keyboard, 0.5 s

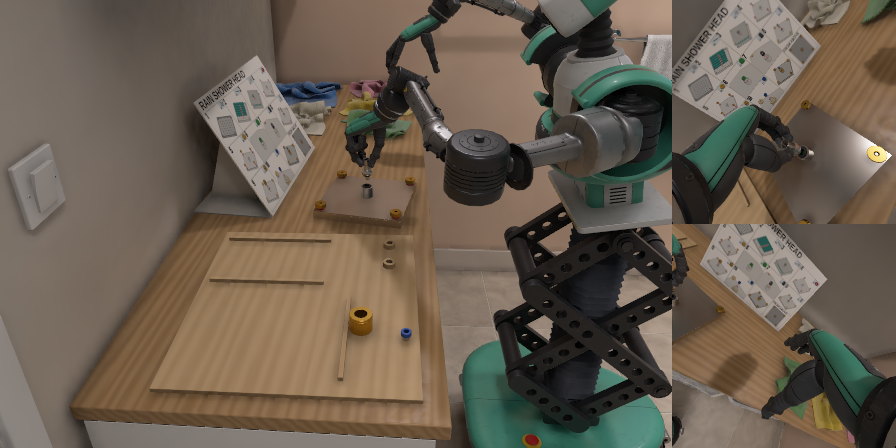R 190 386 1501, 0 100 0, -100 0 10, 96, tips 15 -12 123, 21 106 124, 4 106 125, -13 107 122, -28 104 102. L 57 516 1209, 0 100 0, 82 0 -57, 7, tips 14 -37 124, 24 -60 126, 6 -58 125, -10 -43 56, -22 -41 51. Base. Camera 625, -1 49 87, 100 3 0

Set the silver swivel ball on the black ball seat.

L> a1 f10 x7
